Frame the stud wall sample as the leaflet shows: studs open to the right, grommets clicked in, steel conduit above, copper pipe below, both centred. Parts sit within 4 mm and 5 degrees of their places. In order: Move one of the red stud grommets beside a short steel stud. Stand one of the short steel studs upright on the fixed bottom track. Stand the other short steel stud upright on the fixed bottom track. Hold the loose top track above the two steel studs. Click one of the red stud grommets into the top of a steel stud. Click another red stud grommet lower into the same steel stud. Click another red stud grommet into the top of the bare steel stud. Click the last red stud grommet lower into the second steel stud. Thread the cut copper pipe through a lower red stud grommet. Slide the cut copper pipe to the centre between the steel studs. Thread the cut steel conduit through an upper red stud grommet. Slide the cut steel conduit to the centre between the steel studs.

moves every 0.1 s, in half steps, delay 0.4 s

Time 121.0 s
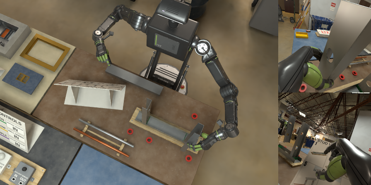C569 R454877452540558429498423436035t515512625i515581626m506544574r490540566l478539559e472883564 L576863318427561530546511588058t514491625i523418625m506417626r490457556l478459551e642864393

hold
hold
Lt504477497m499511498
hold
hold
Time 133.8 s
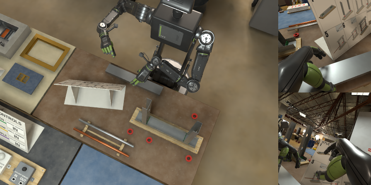C569 R460877465540558429497424436035t515512625i515581626m506544574r490540566l478539559e477883576 L494908437457587522545500589087t515505625i524402625m506403626r490460566l479461559e591889412

L496520506
L496532509500502500500
L494536510
L496532505e499506507
L499528503499500498500
L502522499
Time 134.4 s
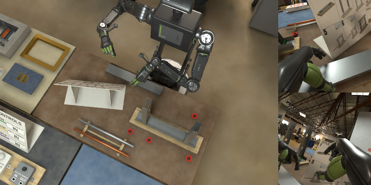C569 R460877465539558429497424436035t515512625i515581626m506544574r490540566l478539559e477883576 L493912439457588522546500589087t515505625i524402625m506403626r490460566l479461559e591890412

L502516499
L502508499
L503504501
hold
hold
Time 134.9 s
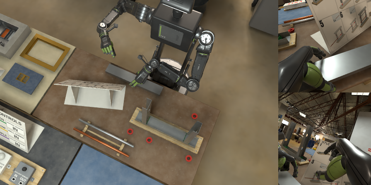C569 R460877465540558429497424436035t515512625i515581626m506544574r490540566l478539559e477883576 L492920440458588522546500589087t515505625i524402625m506403626r490460566l479461559e592892415

Lt500496500i500505500m500504500
hold
Lm500504500
Lt500497500i500504500m500504500
Lt500497500i500505500m500505500
Lt500497500
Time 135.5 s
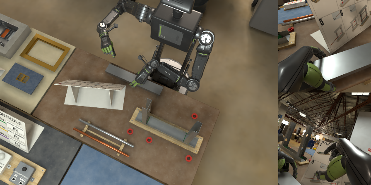C569 R460877465540558429497424436035t515512625i515581626m506544574r490540566l478539559e477883576 L493921440458588522546500589081t515502625i524406626m506405626r490460566l479461559e592893415

Lt500497500i500505500m500505500
Lt500497500i500505500m500505500
Lt500497500i499500500m500505500
Lt500497500i500499500m500500499
Lt500497500
Lt500497500i500503500m500503499
